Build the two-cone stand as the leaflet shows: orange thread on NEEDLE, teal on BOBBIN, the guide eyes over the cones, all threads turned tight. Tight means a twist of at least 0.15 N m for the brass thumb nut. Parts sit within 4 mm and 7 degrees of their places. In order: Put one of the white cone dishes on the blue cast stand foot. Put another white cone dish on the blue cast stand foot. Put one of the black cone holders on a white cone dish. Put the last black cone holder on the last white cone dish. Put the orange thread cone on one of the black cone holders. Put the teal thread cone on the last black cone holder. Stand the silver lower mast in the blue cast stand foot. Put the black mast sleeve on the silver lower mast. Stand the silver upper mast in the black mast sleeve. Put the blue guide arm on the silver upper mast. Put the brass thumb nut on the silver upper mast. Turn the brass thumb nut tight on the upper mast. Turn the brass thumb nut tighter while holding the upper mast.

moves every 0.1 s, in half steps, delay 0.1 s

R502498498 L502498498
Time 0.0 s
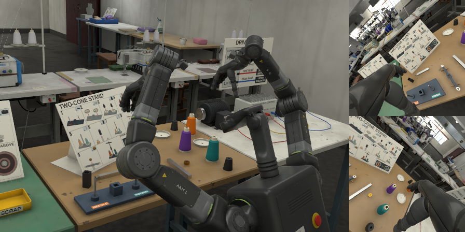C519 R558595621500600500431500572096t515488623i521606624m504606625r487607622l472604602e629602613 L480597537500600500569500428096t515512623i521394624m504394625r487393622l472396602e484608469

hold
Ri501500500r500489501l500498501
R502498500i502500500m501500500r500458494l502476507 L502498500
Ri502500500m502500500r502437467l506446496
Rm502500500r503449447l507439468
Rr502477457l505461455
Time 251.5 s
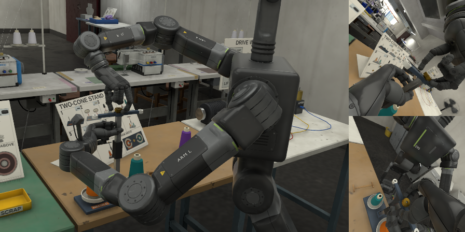C519 R460595537501600500594499466032t515523624i523570625m506570625r490540566l478539559e494537589 L460612536581500559559499419015t516470624i524439625m506441626r490459566l478461560e492615434

Lt500501500i500505500m500500499
Lt500498500i500501500m500502499
Lt501487496i499504498m499507497r500500498l501500498
Lt502476492i498509496m499511495r500500497
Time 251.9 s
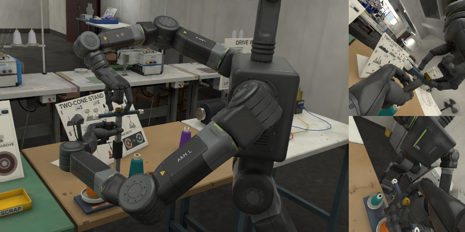C519 R460595537501600500594499466033t515523624i523571625m506570625r490540566l478539559e494537589 L460612536581500559559499419014t515471625i524442626m506442625r490459566l478461560e492615434

Lt503470488i497513494m499514493l501500497
Lt503472489r500500497l501500497
Lr500500497
Lr500500497l500500498
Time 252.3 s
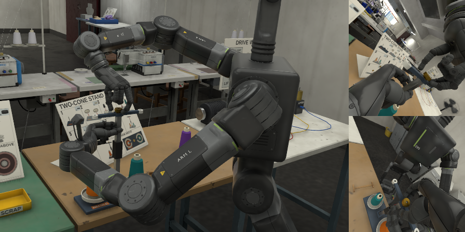C519 R460595537501600500594499466032t515523624i523570625m506570625r490540566l478539559e494537589 L460612536581500559559500419010t515468624i523443625m506442625r490459563l479461556e492615434

Lr500500497l500500498
hold
Lr500499497l500499498
R506498497
R508498497
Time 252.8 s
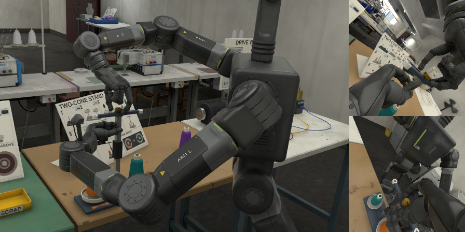C519 R460595537501600500594499466032t515523624i523570625m506570625r490540566l478539559e494537589 L460612536581500559559500419010t515468624i523443625m506442625r490459558l479460553e492615434

R508496497 Lr499499498l500499498
hold
R504498499
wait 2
Rt500506500i500496500m500495500
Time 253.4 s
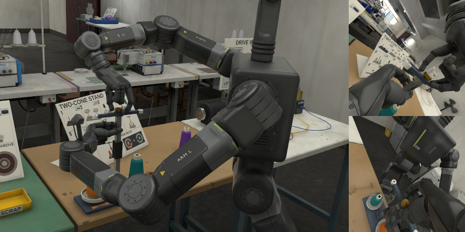C519 R461595536501600500594499466032t515523624i523570625m506570625r490540566l478539559e494537589 L460612536581500559559500419010t515468624i523443625m506442625r490458556l478459551e492615434

hold
Ri500496500m500495500
Rt500505500i500496500m500495500
Rt500505500i500496500m500495500
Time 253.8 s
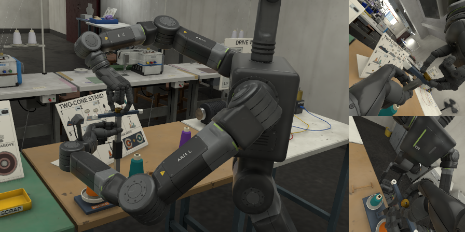C519 R461595536501600500594499466022t515528625i523566625m506565625r490540566l478539559e494537589 L460612536581500559559500419010t515468624i523443625m506442625r490458556l478459551e492615434

Rt500499500i500496500m500494500
Rt501506499i500499500m500497499
Rt502519494i499494498m500492496r500500498l501500498
Rt503530488i498489496m499488493r500500497
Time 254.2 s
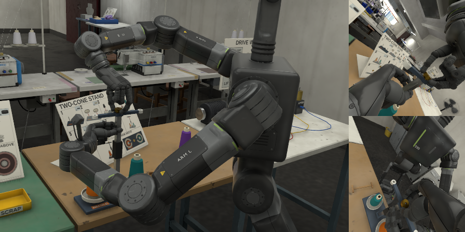C519 R461595536501600500594499466019t515529625i524563625m506562626r490540566l478539559e494537589 L460612536581500559559500419010t515468624i523443625m506442625r490458556l478459551e492615434

Rt503531486i498487495m499485492l501501497
Rt502527490m499486494r500500497
Rt501520493i499490497m500489495r500500497l501500498
Rl500500498
Rt501521492r500500497l500500498
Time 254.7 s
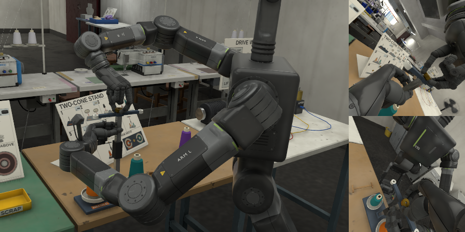C519 R461595536501600500594499466016t516532624i524562625m506562625r490540561l479540555e494537589 L460612536581500559559500419010t515468624i523443625m506442625r490458556l478459551e492615434

Rl500500498 Lt502473489i498512495m499514493r500499499l500499500
R502498500500502502500
R502498500500520500500r500501498l500501498
R502498502500542500500
R502498502500556500500
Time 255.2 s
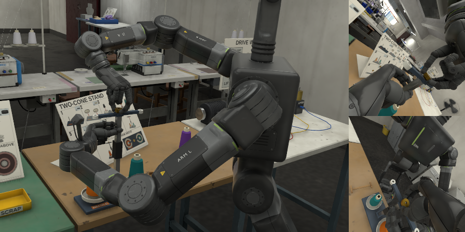C519 R461595536501600500591499459015t515532624i524562625m507562625r490540558l478541552e494537589 L460612536581500559559500419010t515468624i524443625m505442625r490457556l478458551e492615434

R502496502498558502500i498492497r500501499l500501499
R502496502498558502500e527482545
R504496501498558500500t506524491i498491497m499486494r500501499
R504496499500560500500t507527489i498490496m499484493r500501499
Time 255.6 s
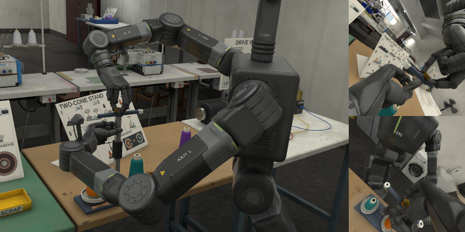C519 R461595536500600500570500428015t511532624i523561624m507563625r490541557l478542551e498535598 L460612536581500559559500419010t515468624i524443625m505442625r490457556l478458551e492615434

R502496500500560500500t508530488i498488496m499483492
R502496500500560500500t509530488r499501499
R502496500498560500500i498489496m498483492
R502496500498558502500t511530487
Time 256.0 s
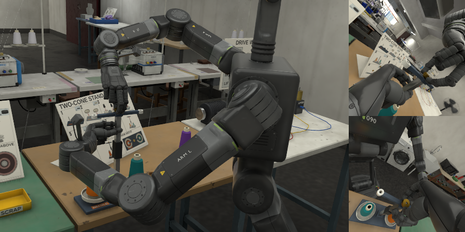C519 R461595536501600500537500407014t510532624i524560624m508563625r490542556l478542551e504531606 L460612536581500559559500419010t515468624i524443625m505442625r490457556l478458551e492615434

R502496500500558502500
R502496500500554502500t514530487m497481491
R502496498500550500500
R500496498500542500500t518530487i498492497m498479489
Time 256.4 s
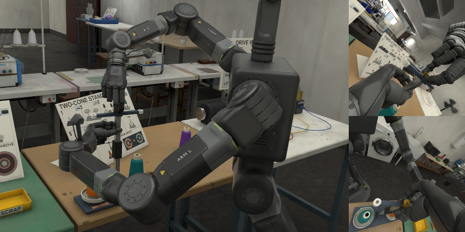C519 R461595536500600499503499400014t507532623i523558624m506565626r490543556l478542551e511526611 L460612536581500559559500419010t515467624i524442625m505442625r490457556l478458551e492615435

R500498498500534500500
R500498500500520502500
R502496500502510502500t518531487m498477489
hold
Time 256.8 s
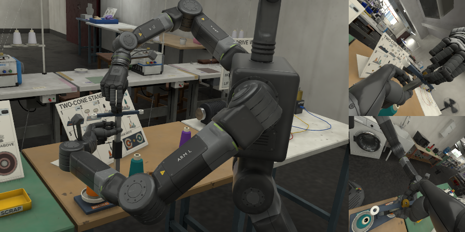C519 R461595536500600499484499401016t509532624i524561624m509566626r490543556l478542551e514522612 L460612536581500559559500419010t515467624i524442625m505442625r490457556l478458551e492615435

Rt518531487i498489496
hold
Rt518531486m495477488
R504498499500498500500 Lt501474490i497513495m500516492
R504498499500482500500
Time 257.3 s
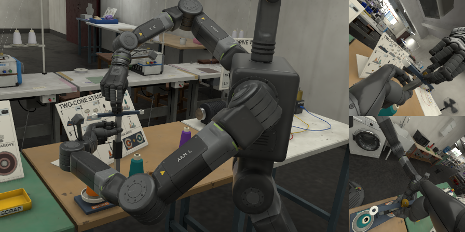C519 R461595536500600499484499401017t511532624i524561624m511566627r490543556l478542551e515521611 L460612536581500559559500419010t515467624i524442625m505442625r490457556l478458551e492615435

R504498499500464500500t518532486m494476487
R502498500500450500500
R502498498502448500500
R504498499502450500500
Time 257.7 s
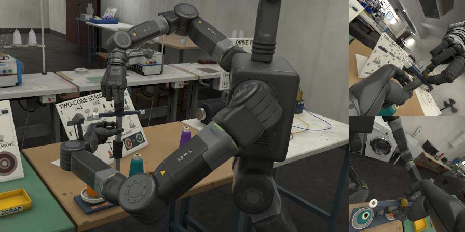C519 R461595536500600499508499400017t517531625i524562625m511564626r490543556l478542551e511526611 L460612536581500559559500419010t514468624i523443625m503443625r490457556l478458551e492615435

R506498499502456500500e474516478
R506498499500464500500
R506498499500472500500t506531486i497484494m496488494
R504498499500482500500t504531486m496490494
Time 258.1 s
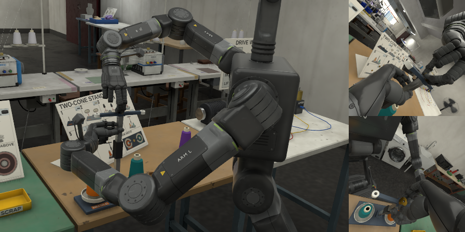C519 R461595536500600499535499406013t524532624i524564625m509556622r490543556l478542551e506530608 L461612537581500559559500419010t514468624i523443625m503443625r490457556l478458551e492615435

Rt502531487i497483494m497492496
R504498499i497479493m500503503
Rt501527488i497477492m501508506 Lt502472488
hold
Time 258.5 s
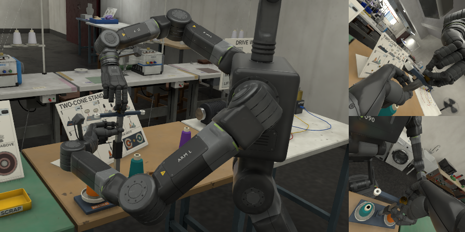C519 R461595536500600499540499408007t523535624i523567626m505548619r490543556l478542551e505531607 L461612536581500559559500419010t513469624i522444625m503443625r490457556l478458551e492615434

Rt501526488m500504502
R504494499t500526488m500501500
R504482499
R504472499t500526488m500502501
R504464499
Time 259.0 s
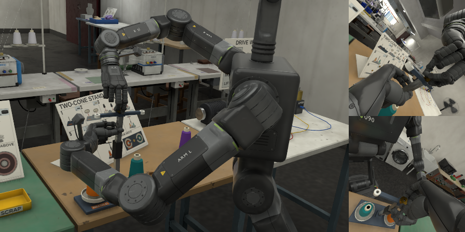C519 R461594536500600499540499408008t521536624i523568626m505551621r490543556l478542551e505531607 L461612536581500559559500419010t513469624i522444625m503444625r490457556l478458551e492615434

R504466497 Li499510496
R504484499t499514494i500491497m500493497 L502500498500500500500
Rt499514494i499490497
Rt496490506i501501502m501503504r501498510l501497509
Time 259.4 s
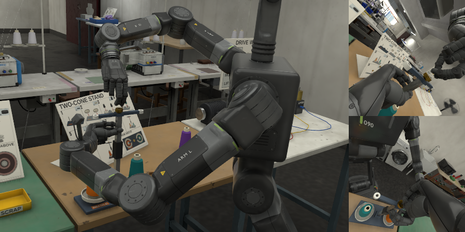C519 R461589536500600499540499408000t519549619i522557624m505551621r490543556l478542551e506529606 L460612536581500559559500419010t513469624i523444625m503444625r490457556l478458551e492615434

Rt497491506i501499501m501504505
Rt497493504i501497500m501502504
R502498500500498500500t498490502i501500500m500507502l500500502 L502500500
R502498500500488500500t499487500i500507500m500512500
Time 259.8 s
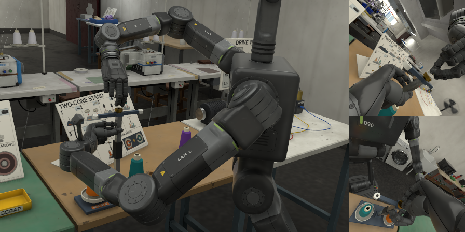C519 R461589536500600499540499408000t516542624i524557625m506552625r491540565l479539560e506529606 L460612536581500559559500419010t514469624i523444625m503444625r490457556l478458551e492615434

R500498500500476500500t499483500i500513500m500517500 L500500502
R498498500500462500500t500485500i500513500m500515500
R498498502500454500500 L498500502
R500498502502454500500t500496500
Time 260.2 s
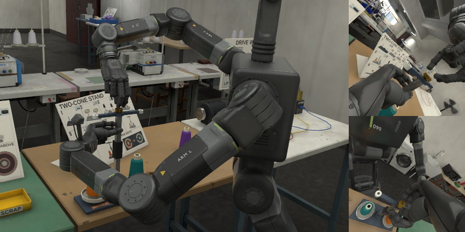C519 R461589536500600499552499414027t515526624i524568625m506568625r491541566l479539560e503530604 L460612536581500559559500419010t514469624i523444625m503444625r490457556l478458551e492615435

R500498502502460500500 L498500502
R500498502500476500500
hold
R502498502500498500500
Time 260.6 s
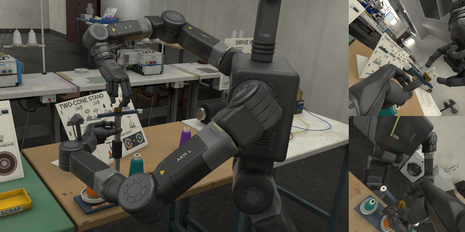C519 R460589537501600500572499431035t515522624i524571625m506572625r491541566l479539560e499533598 L459612537581499559559500419010t514469624i523444625m503444625r490457556l478458551e492615435

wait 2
Rt500501500i500499500m500499500
hold
R502504500
R504514499
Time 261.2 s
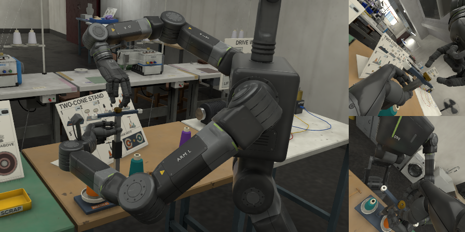C519 R460589537501600500573499431034t515523624i524571625m506571625r491541566l479539560e499533598 L459612537581500559559500419010t514469624i523444625m503444625r490457556l478458551e492615435

R504524499
R502528500
R502522500
Lt501472489i498512495m502515492
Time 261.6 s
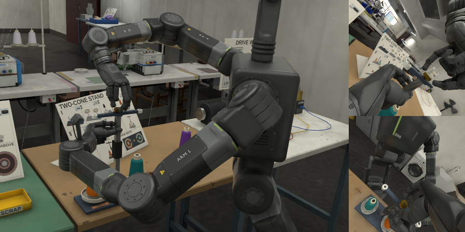C519 R461593537501600500573499431033t515523624i524571625m506571625r491541566l479539560e499535598 L459612537581500559559500419010t514469624i523444625m503444625r490457556l478458551e492615435

hold
Lt500472489m500513493
Lm497510495
Rt500503500i500498500m500497500
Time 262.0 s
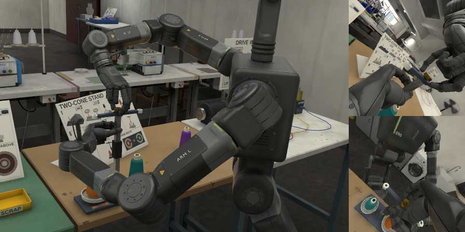C519 R461595537501600500573499431033t515523624i524571625m506571625r491541566l479539560e498536598 L459612537581500559559499419010t515469624i524444625m508444624r490457556l478458551e492615435

Rt500505500i500495500m500495500 Lm499512494
Rm500495500
Rt500504500i500495500m500495500
Rt500504500i500495500m500495500
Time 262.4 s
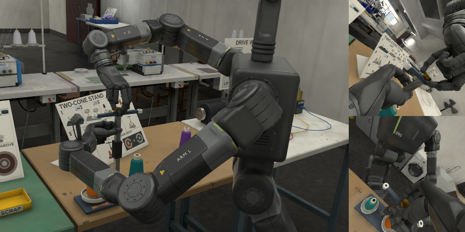C519 R461595537501600500573499431025t515527624i524567625m506567625r491541566l479539560e498536598 L459612537581500559559499419010t514469624i524444625m506443625r490457556l478458551e492615435

Rt500504500i500495500m500495500
Rt500499500i500495500m500495500
Rt500501500i499499500m500499500
Rt501513496i499495498m500495497r500500499l500500499
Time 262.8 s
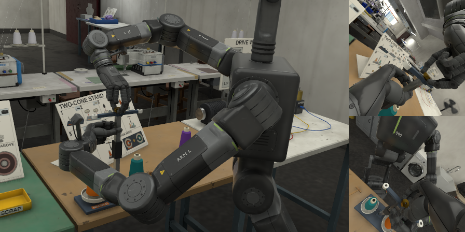C519 R461595537501600500573499431019t515528625i524562626m506562626r491541566l479539560e498536598 L459612537581500559559499419010t514469624i524444625m506443625r490457556l478458551e492615435

Rt502526491i498491496m499490495r499500497l501500497 Lt501472489m499513493
Rt503532487i498486495m499486493
Rr500500497l501500497
R502498500i497486495m500485493r500500497l501500497
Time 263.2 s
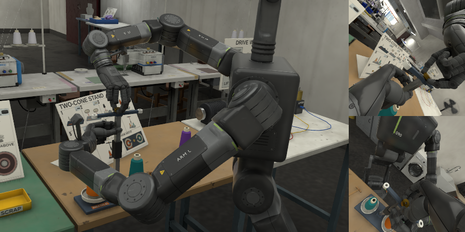C519 R461595537501600500573499431015t515531624i524561625m506562625r490540563l479539557e498536598 L459612537581500559559499419010t514469624i524444625m506443625r490457556l478458551e492615435

hold
Rt504529488r500500497l500500498
Rl500500498
R502498502500512500500r500501497l500500498
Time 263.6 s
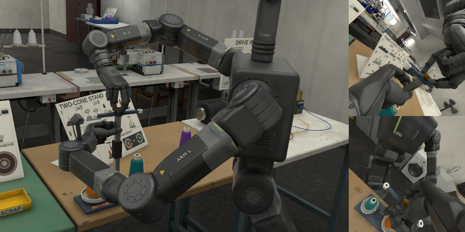C519 R461595537501600500573499431015t515531624i524561625m506562625r490540560l479539554e498536598 L459612537581500559559500419010t514469624i524444625m506443625r490457556l478458551e492615435

R502498502500532500500e515486520
R502498502500548502500r500501498l500501499
R502498502500554502500
R502498502500554500500
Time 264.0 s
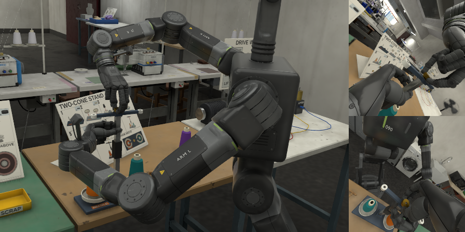C519 R461595537501600500557500418015t512531624i524560625m507562625r490541557l479540552e501533602 L459612537581500559559499419010t514469624i524444625m506443625r490457556l478458551e492615435

R500498500500550500500t508529488m499483492r499501499l500501499
R500498500500544500500 Lt502472489
R500498500500536502500
R500498500498526502500t509529488i498490496r500501499l500501499
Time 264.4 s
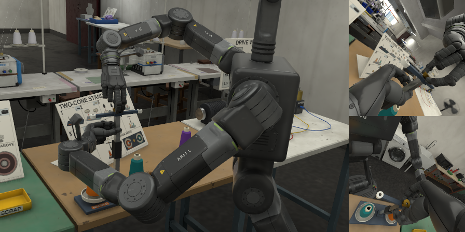C519 R461595537501600500529500404014t511532624i524558624m507564626r490542556l478541551e506530608 L459612537581500559559499419010t514468624i524443625m506443625r490457556l478458551e491615436

hold
R500498500t512529488m497481491
hold
hold
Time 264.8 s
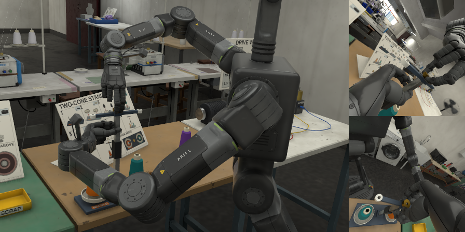C519 R461595537500600499521499402014t511532624i524557624m506564626r490543556l478542551e508529610 L459612537581500559559499419010t514468624i524443625m506443625r490457556l478458551e491615436

R500498500502482500500 L506498501
R500498500502462500500
R500498498500448500500t500525489i498491496m501478489
R498498500500446502500t494516493i498491497m501487494
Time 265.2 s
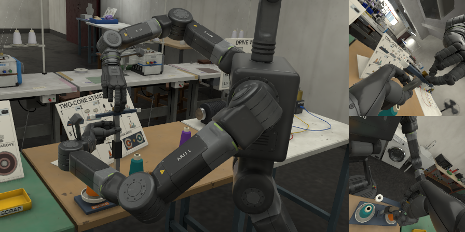C519 R461595537501600499536499407000t525546619i523555623m504558624r490543556l478542551e506531608 L459612537580500559559499420010t515467624i524442625m506442625r490457556l478458551e491615436

R500496500500450502500i498490496
R500496502500454502500i499489496m502489495
R500498502500460500500t494515493i499487496m501488495
R498498502500468500500
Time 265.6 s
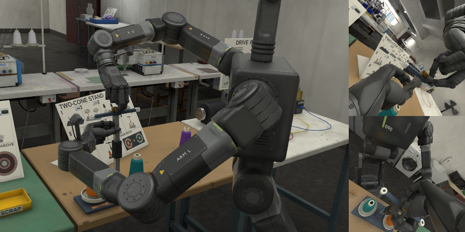C519 R461595537500600499562499422000t525547620i523556624m506555623r490543556l478542551e501534602 L458612537580500560560499420010t515467624i524442625m506442625r490457556l478458551e491615435

R500498502500480500500t494516492i497486495m499488495 Lt501475490i497515494m499515492
Rm499488495
R500498502t494517492i497485494
R498498502m500488494
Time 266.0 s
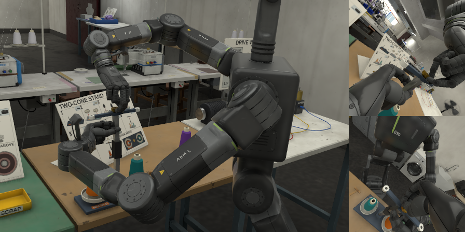C519 R461595537501600499571499429000t525548620i523556625m505553624r490543556l478542551e499535600 L458612537580500560560499420010t515467624i523442625m508442625r490457556l478458551e491615435

hold
Rt494517491m500488494
R498494502i496484493
R500482502
R500472502
R498466502i498483493
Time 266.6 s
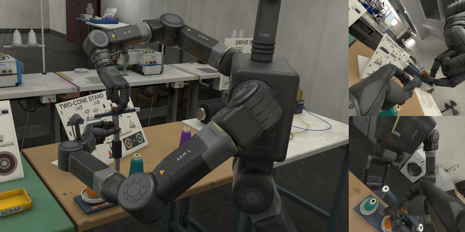C519 R461594537501600499571499430000t524549620i522557625m505552624r490543556l478542551e499535599 L458612537580500560560499420010t516467624i523441625m508442625r490457556l478458551e491615435

R499470504
hold
Rt498516491i499482493m500499500
Rt494490504i502498500m501510507r500497510l501497509
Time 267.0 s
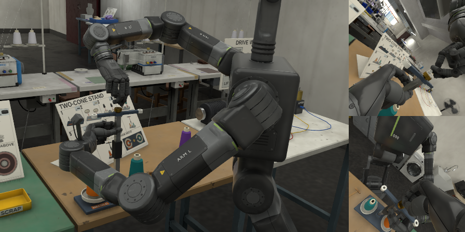C519 R460589537501600499571499430000t521550620i521557626m505542618r490543556l478542551e500533599 L460612537581500559559500419010t515468624i523443625m508443625r490457556l478458551e492615435

Rt494493504i502494499m501509507
R504498499i500494500
Rt498502499i499496498m501500500 L504498499500494500500
Rt499508497i498494497m500496498r500500497l501500497 L504498497500486500500t502473490i498513495
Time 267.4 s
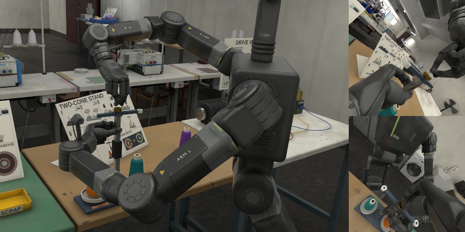C519 R460589537501600499571499430000t517543624i524554626m506549624r490540565l479539559e499533599 L459612537581500559559500419010t515468624i523443625m508443625r490457556l478458551e492615435

Rt499502500i499498499m500499500l501500497 L504498497500486500500
Rt499502500
Rr500501498l500501498
hold
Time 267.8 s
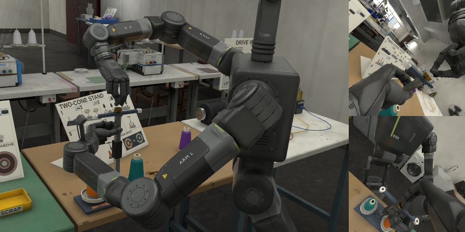C519 R461589537501600499571499430000t517543624i524553626m506549625r490540562l479539557e499533599 L459612537576500565565500424010t515468624i524443625m508443625r490457556l478458551e494616432

Rt499500499i500499499m500501500 Lt501484495i498507497m498508496
Rt498490501i501508501m501511502r500500502l500500502 Lt500499500i500501500m500501500
Rt498479501i502518500m501522501r500499503l500500502 Lt500501500i500499500m500499500
Rt499475500i501524500m500524500r500499503 Lt500501500i500498500m501498500
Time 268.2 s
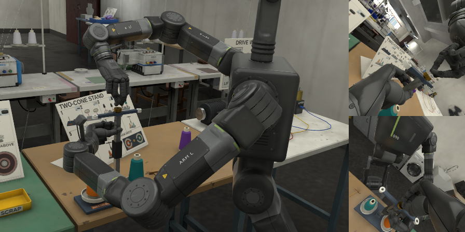C519 R460589537501600499571499430000t516541624i524555626m506552625r490540561l479540556e499533599 L459612537576500565565499424012t515469625i524442625m507442625r490457556l478458551e494616432

Rt500482500i499516499m499517499r500500502l500500502 Lt500501500i500498500m500498500
Rr500500502 Lt500502500i500497500m500497500
Rt500497500m500503500 Lt500507499i500492500m500492500r500501502l500501501
Rr500500501l500500501 Lt500511499i500487500m499487500r500502506l501502505
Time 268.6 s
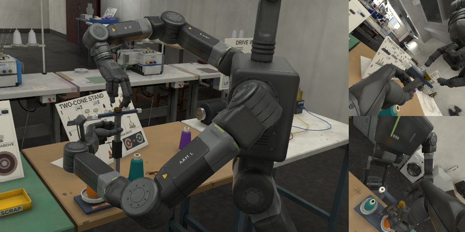C519 R460589537501600499571499430044t515517624i524576625m506576625r490540565l478540558e499533599 L459612537576500565565500424016t515471625i524440625m508440625r490457556l478458551e494616432

Lt500514500i500483500m499483500r500501504l500501503
Lt500509500r500502504l501501505
Lr500501505l501501504
hold
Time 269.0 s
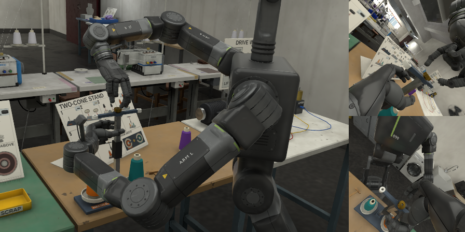C519 R460589537501600499571499430045t515517624i524577625m506577625r490540566l478540559e499533599 L459612537576500565565500424047t515484624i524423625m507422625r490459561l478460555e494616432

Rl501499500 Lr500499503l500501502
Lr500500502l500500501
Lr500500501l500500501
hold
R504490501 L497498494
